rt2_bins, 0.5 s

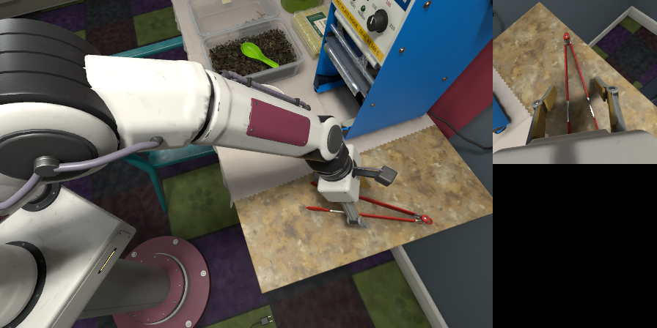R 577 491 39, 53 12 -84, 23 -97 0, 87. Camera 464 226 638, -26 35 -90, 88 46 -8

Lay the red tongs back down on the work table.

0 96 107 184 121 155 126 67
